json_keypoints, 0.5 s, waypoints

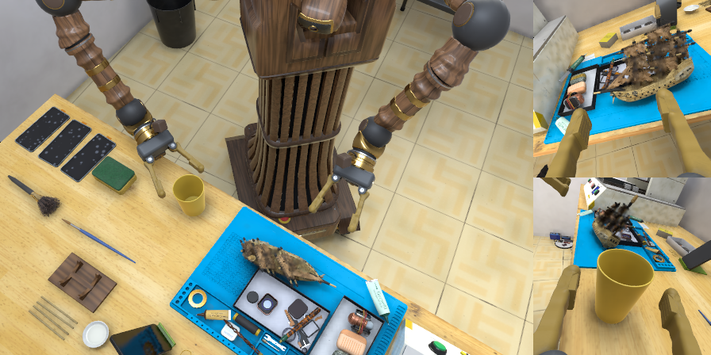R 331 -396 88, 86 42 -27, 44 -90 0, 95. L 517 -76 125, 67 -60 -43, -69 -72 -8, 80. Camera 884 -325 1036, -47 12 -87, 22 98 2
{"right": {"points": [227.3, -446.9, 120.1, 305.6, -344.3, 87.6, 356.4, -447.7, 87.9]}, "left": {"points": [436.1, -3.9, 177.1, 482.2, -111.7, 121.2, 551.1, -40.2, 128.7]}}

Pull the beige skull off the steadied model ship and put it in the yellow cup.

{"right": {"points": [229.4, -447.9, 199.4, 298.6, -349.6, 142.2, 349.1, -453.1, 141.4]}, "left": {"points": [437.9, -3.1, 176.8, 482.7, -111.7, 121.2, 552.4, -41.0, 128.5]}}
